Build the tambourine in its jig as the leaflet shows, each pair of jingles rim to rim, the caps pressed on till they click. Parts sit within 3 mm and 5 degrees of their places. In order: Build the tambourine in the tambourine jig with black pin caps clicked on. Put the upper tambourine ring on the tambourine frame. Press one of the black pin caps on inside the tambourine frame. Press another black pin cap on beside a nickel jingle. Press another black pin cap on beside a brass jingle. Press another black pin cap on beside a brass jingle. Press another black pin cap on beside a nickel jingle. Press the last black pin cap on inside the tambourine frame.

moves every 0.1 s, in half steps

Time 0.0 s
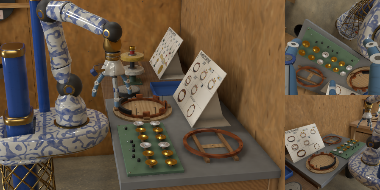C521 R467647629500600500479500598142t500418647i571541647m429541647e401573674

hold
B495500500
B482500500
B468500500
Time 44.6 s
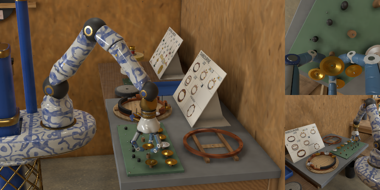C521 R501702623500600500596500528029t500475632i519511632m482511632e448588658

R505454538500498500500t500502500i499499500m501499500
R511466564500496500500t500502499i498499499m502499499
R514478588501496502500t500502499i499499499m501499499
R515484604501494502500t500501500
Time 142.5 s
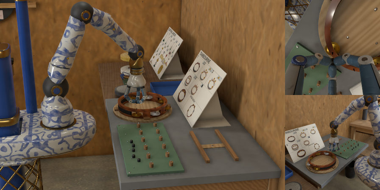C521 R488691721500600500594500534007t500488632i510506632m490506632e432578689

R500520500
R499524498
R500524500
R498520501
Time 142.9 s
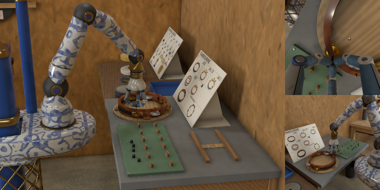C521 R488696721500600500594500534007t500488632i510506632m490506632e435579690

R500516500
R499514498
R499514498
R500514500
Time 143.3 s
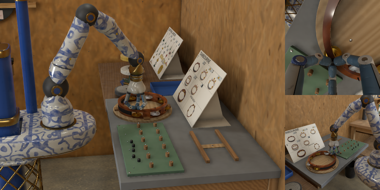C521 R488699721500600500594500534007t500489631i510506631m490506632e437580691

R500514500
R500514500
Ri495497498m506496497
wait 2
R499504498t500502500i497498499m503498499
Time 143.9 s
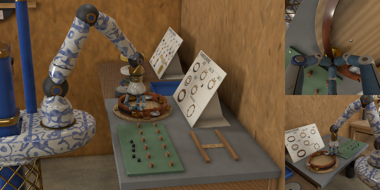C521 R488700721501600500594499534008t500488631i511506631m490506631e438580691

R500500500t500500501i499500500m501500500
R500498500t500499500i501500500m499500500
R499498498t500498500i501501500m498501500
R499490498t500497499i502501499
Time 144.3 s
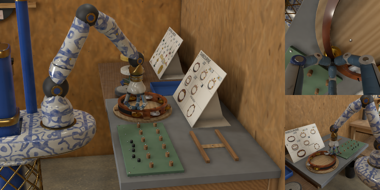C521 R488699721500600500594500534010t500487631i512506631m489507631e437580691

R499482496t500497500i502501500m498502500
R499474482500498500500t500497500i503502500m498502500
R498470461t500497501m497502501
R495476430500496500500i502501501m497501501
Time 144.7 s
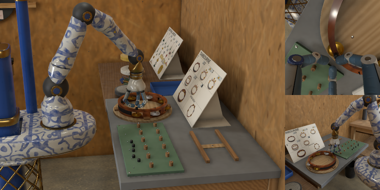C521 R488694717500600500594500535017t500483631i515508631m486509631e433578688

R492486406500494500500t500498501i502501501
R492494392498492501500
R493498387498492501500
R493504387498492501500
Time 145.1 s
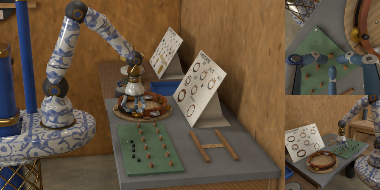C521 R486693696501600500592499540021t500481632i516509632m484509632e427575681

R490510386498492501500
R491516388498492501500
R491520388498492501500
R493524394498494501500
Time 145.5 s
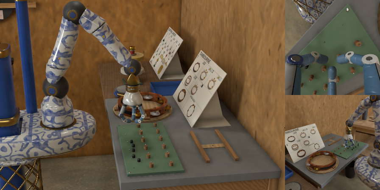C521 R484696672500600501589499545021t500481632i516509632m484509632e427575675

R494524404498494501500
R494520426498496501500
R496514451498496501500
R499506475
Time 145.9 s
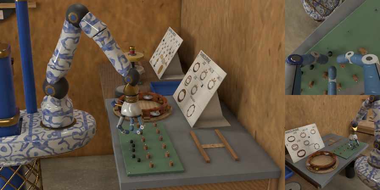C521 R483700656500600501588500548021t500481632i516509632m484509632e430577670

hold
hold
hold
R500516500
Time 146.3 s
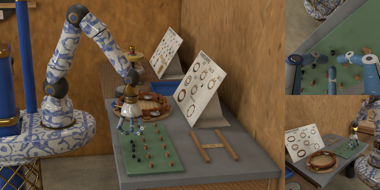C521 R483700655500600500588500548021t500481632i516509632m484509632e431577670

R500534500
R501540502
R501536502
R498526501
